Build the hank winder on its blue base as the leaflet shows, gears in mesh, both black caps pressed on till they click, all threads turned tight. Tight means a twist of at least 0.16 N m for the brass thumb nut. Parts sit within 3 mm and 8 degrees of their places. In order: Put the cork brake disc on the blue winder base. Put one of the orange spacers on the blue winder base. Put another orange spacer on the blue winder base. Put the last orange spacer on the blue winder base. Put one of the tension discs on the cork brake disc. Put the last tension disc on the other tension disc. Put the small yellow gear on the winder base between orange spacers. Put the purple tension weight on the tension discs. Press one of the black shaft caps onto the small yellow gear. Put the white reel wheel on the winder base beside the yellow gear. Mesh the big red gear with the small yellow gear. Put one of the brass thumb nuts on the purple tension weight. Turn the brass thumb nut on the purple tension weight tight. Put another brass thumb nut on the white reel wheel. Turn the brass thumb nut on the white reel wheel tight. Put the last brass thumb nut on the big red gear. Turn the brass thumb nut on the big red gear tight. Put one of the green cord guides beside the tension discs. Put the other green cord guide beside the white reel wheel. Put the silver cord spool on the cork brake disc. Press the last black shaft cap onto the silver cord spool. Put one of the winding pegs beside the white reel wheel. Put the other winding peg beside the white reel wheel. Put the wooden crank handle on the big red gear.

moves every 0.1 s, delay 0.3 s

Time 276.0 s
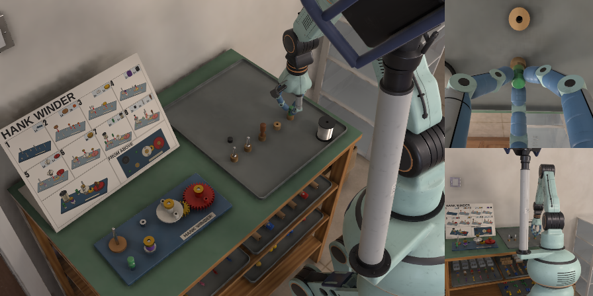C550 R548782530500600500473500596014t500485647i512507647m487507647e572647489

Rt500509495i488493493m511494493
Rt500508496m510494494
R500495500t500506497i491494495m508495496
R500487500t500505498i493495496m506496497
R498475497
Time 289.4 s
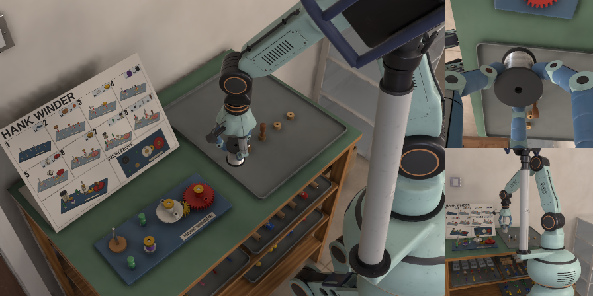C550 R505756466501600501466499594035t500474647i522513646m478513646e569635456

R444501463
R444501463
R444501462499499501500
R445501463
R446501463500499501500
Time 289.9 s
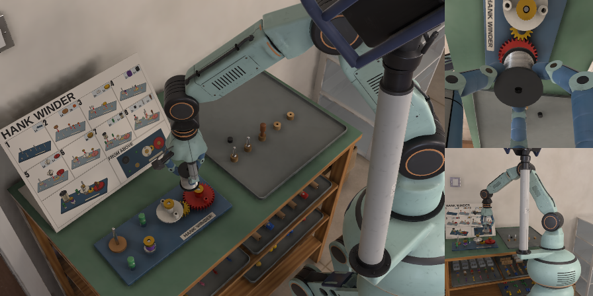C550 R473756444500600500465500594035t500474647i522513646m478513646e549646450

R446501463
R446501465
R455502471
R467502478
R482505488
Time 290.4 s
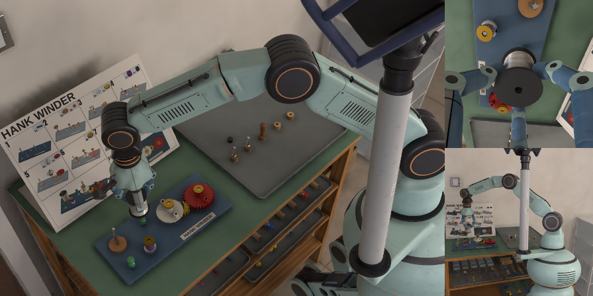C550 R444755423501600500464500593035t500474647i522513646m478513646e529666439

R493507495
R498505499
hold
hold
Ri487491494m513492495
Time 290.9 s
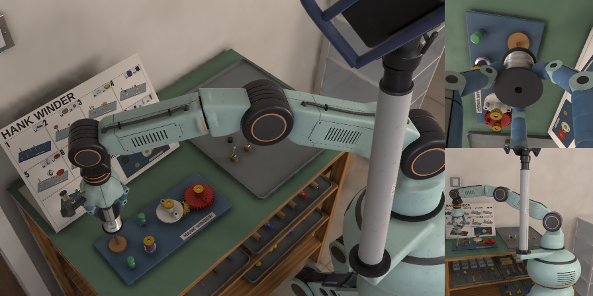C550 R432757415500600500464500593035t500474647i522513646m478513646e518687431

hold
R500501499
R499502498499500500500
R499503498
R500504499
R501504500
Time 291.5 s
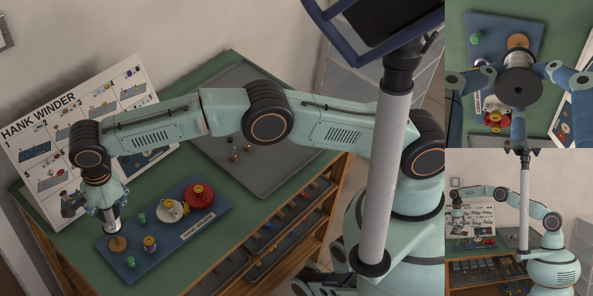C550 R432758415500600500464500593035t500474647i522512646m478513646e518687431

R500503500
R500503500
R500504500
R500504500
R500504500
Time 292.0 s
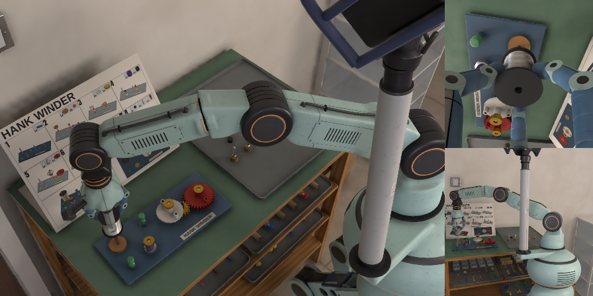C550 R432760415500600499464501593035t500474647i522512646m478513646e517688431

hold
hold
hold
R500504499
R500510500
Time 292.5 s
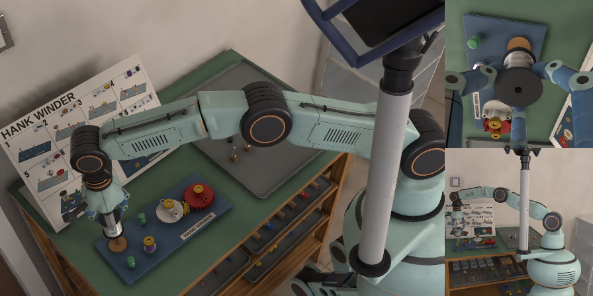C550 R432762415500600499464501593035t500474647i522512646m478513646e517688431

R500517500
R499522500
R500525500
R500525499
R500520499
R500513500
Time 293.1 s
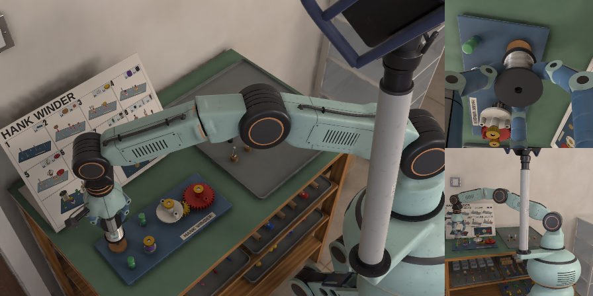C550 R432768415500600499464501593035t500474647i522512646m478513646e516690431

R500507500
hold
hold
Rt500506498i493495497m507496497
R500499499t500501500i499500500m501500500
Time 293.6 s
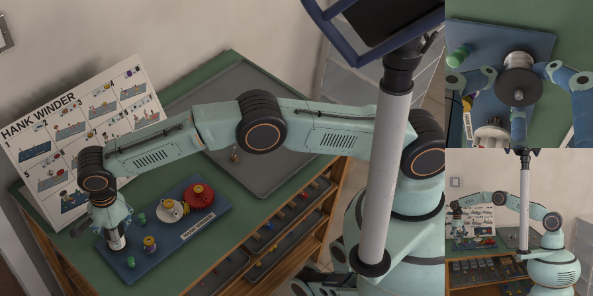C550 R432777415500600499464501593035t500475647i521513646m477513647e515694431

Rt500498500i502501500m498501500
R499499500t500496500i503502500m496502500
R499498500t500489500i509504500m491504500
R500497500t500490500i509505500m491505500
R500490500i507503500m495503500
R501481501
R504470506i501500500
R510464512
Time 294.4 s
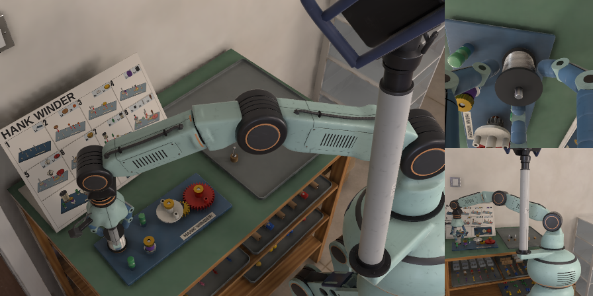C550 R432777414500600499464501593053t500465647i529517647m469517647e515693431

R520471524
R529483536
R534493543
R537498546500499499500
R538500548
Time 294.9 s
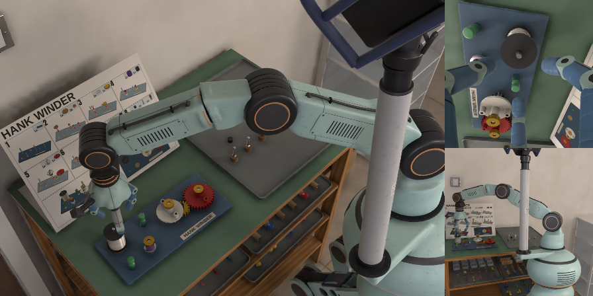C550 R437762420499600499464500593059t500463647i532518647m468519647e521679435

R538500548
R538500547
R538499547
R538499547
R538500547
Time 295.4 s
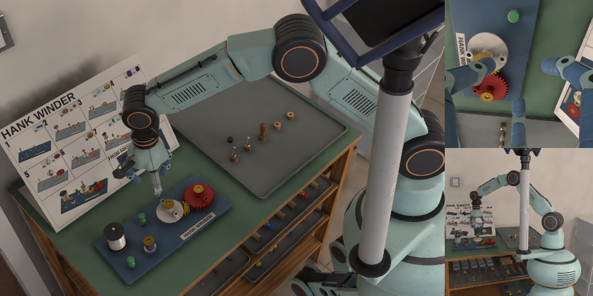C550 R456761445499600499463501593059t500463647i532518647m468519647e534659449

R537500547
R537500547
R538503548
R538508548
R537520547
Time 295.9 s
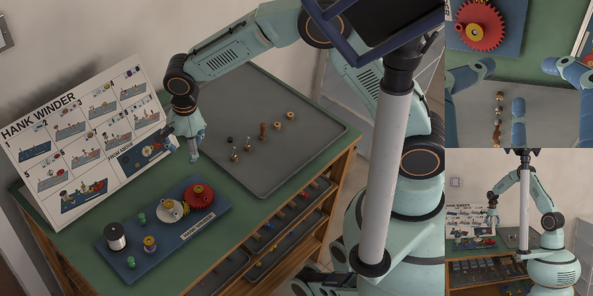C550 R476761471499600499463501593059t500463647i532518647m468519647e547649460

R536531545
R529539537
R522541528501499500500
R513532516
R506521507
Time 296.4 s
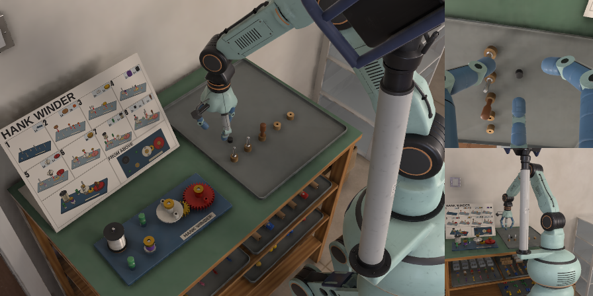C550 R496769497500600499463501593059t500463647i532518647m468519647e555647471

R501510501
hold
hold
hold
R499505499t500512500i489494500m511494500
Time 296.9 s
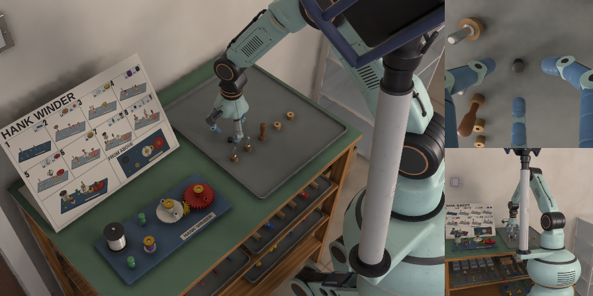C550 R502783505500600500462500593059t500463647i532518647m468519647e551654478

R499511498
R499514499t500513500i489494500m511493500
R500513500t500505499i494497498m506496498
R500507500t500513495i484491492m517490492
Rt500506498i493496497m507496497
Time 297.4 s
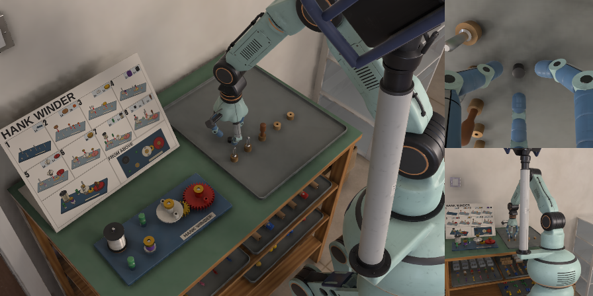C550 R502785505500600500462500593042t500471647i525515647m475515647e550655479

Rt500511496i487492494m513493494
Rt500494503i507504504m493504504
Rt500494503m494504504
Rt500497501i504502503m496502503
Rt500505498i495497498m505497498
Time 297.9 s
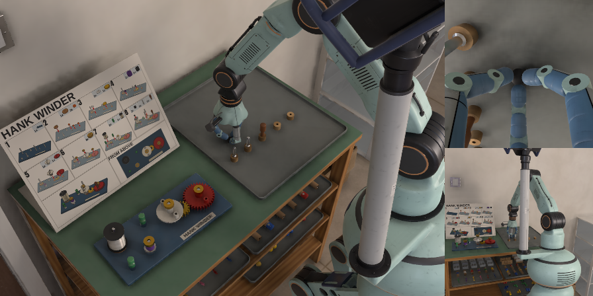C550 R502789505500600500462500593010t500485644i510506642m490506642e548657480

Rt500507498i492495497m508496497
Rt500502501i499499501m502499501
Rt500496502i504502502m496502502
Rt500499500i500500501m500499500
Rt500506498i493496497m507496497
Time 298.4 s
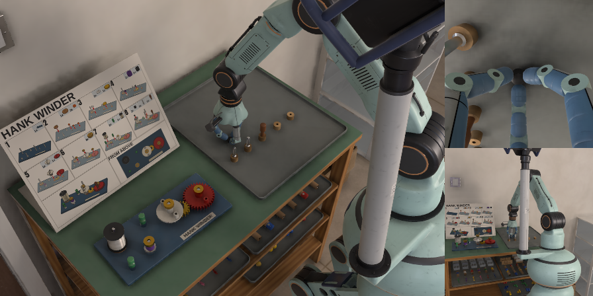C550 R502789505500600500462500593012t500484645i512507644m489507644e548657480

Rt500509496i490494495m510494495
Rt500507497
R500499500
R500492499
R498482497t500504499i495497498m505498498
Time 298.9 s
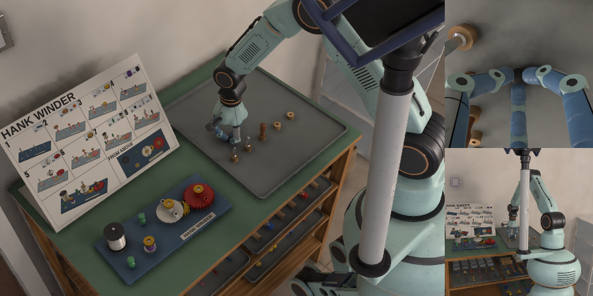C550 R502789505500600500462500593011t500485645i512507645m489506645e548657480

R491468489t500502500i497498499m503499499
R483458479
R473455466
R464460455t500503498i496498498m503498498
R460473450500501499500
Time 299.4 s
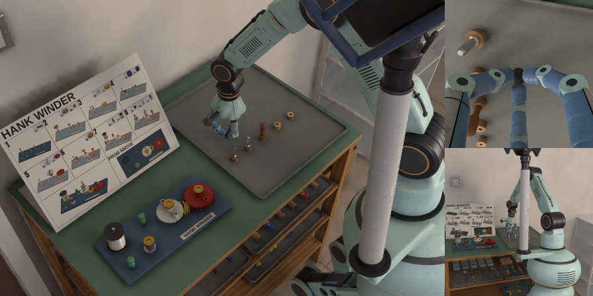C550 R499779501499600500462500593012t500485646i512507645m489506645e551652476

R459487450
R459496449
R460499449
R460500450
R459500449
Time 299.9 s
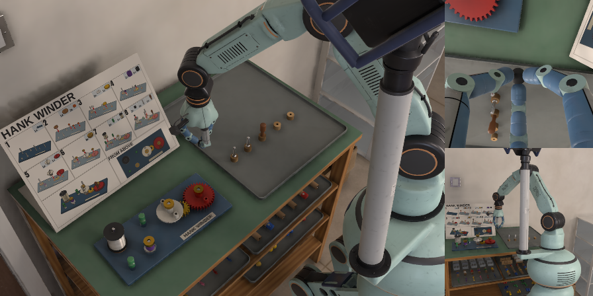C550 R480763476501600501463499593012t500485645i512507645m489506645e549648463

R458501449
R459501450
R459501449
R460500450
R460500450
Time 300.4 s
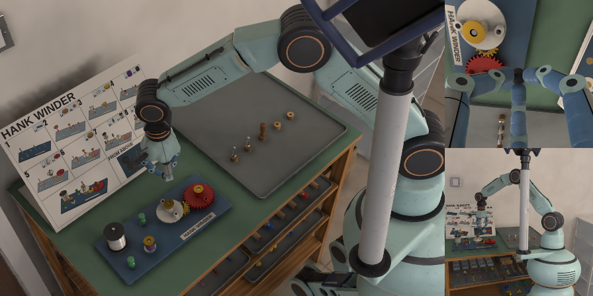C550 R461763451501600500463500593012t500485645i512507645m489506645e536658452

R461501451i496497498
R468501460
R475501470
R485504483
R494507493500501501500
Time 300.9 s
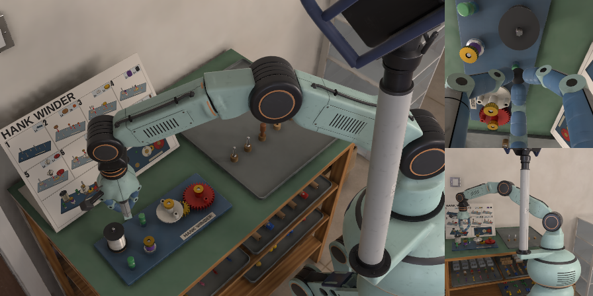C550 R439763424501600500463500593012t500485645i512507645m489506645e522677437

R498505499
R500502500
hold
hold
hold
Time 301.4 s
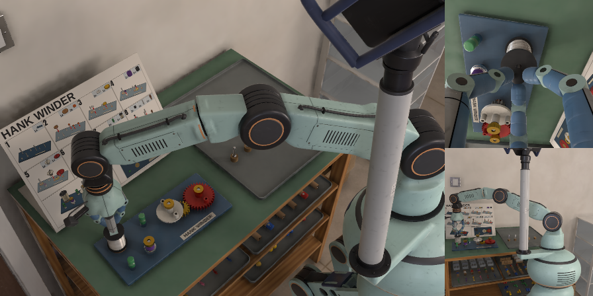C550 R432765415500600500464500593012t500485645i512507645m489506645e517690430

R500501501
R500502501
R500502501
R499502500
R499503500
R500504500
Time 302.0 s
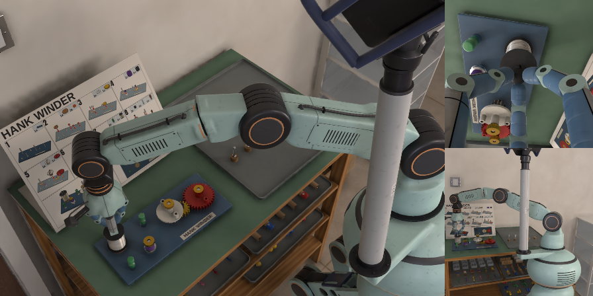C550 R432766415500600500464500593012t500485645i512507645m489506645e517689431

R501504500
R500504500
R500504500
R500504500
R500503500
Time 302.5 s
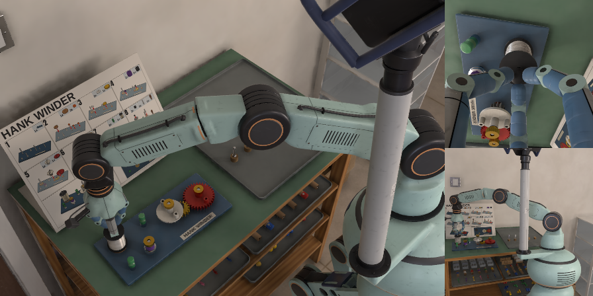C550 R432768415500600500464500593012t500485645i512507645m489506645e517690431

R500503500
Rt500503499m504498498
R500500500t500504499i494497497m505497498
Rt500505498i493496496m506497497
Rt500506498i492496496m507496497
hold
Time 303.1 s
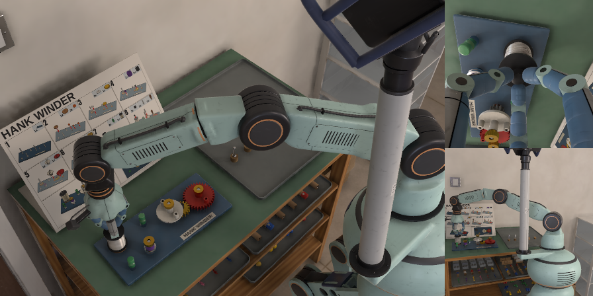C550 R432769415500600500464500593012t500485645i512507645m489506645e516691431

hold
Ri493495496m507496496
Rt500502499i497497499m503498499
R500502500
R500503500
R500504500i496497498m504498498
R500505500t500504498i495497497m505498497
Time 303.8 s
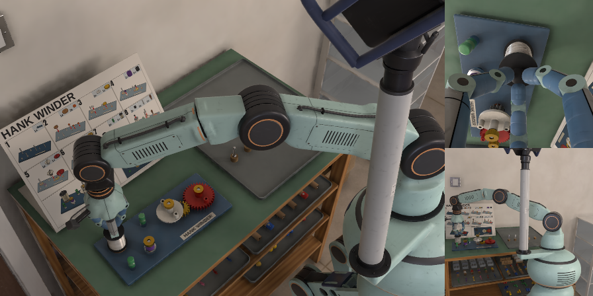C550 R432769415500600500464500593011t500485646i511507645m490506645e516691431

R500506500t500505497i494496496m506497496
R500507500t500506497i493495496m507496496
R500507500t500507497i492495496m508496496
R500507500i491494495m509495496
R500508500t500508497i490494495m510495495
R499509500t500509496i489493494m511494494
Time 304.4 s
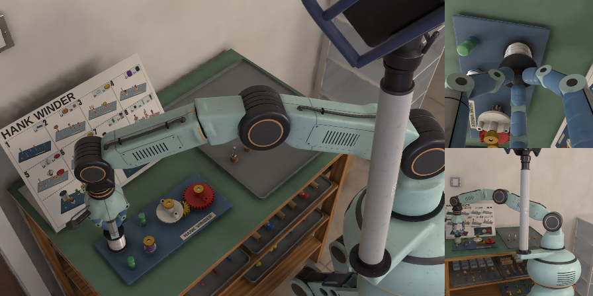C550 R432770415500600500464500593011t500485645i511507645m489506644e516691431

hold
Rt500511495i488491493m512493493
R500506499m513492493
Rt500512494i487490492m514491492
hold
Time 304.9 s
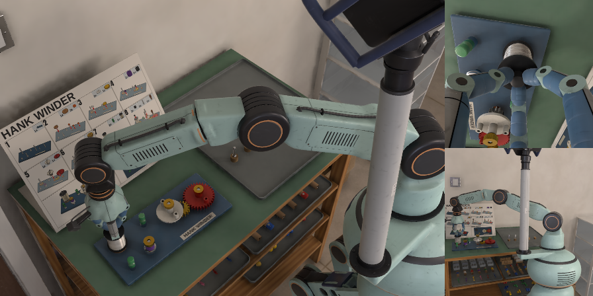C550 R432771415500600500464500593010t500485645i510507644m490506644e516692431

Rt500506497i493495496m507496496
R500505500t500499500i500500501m499500500
R500504500t500498500i502501500m498501500
R499503500
R500497500
R501488501
R507475507t500499501
R516463515
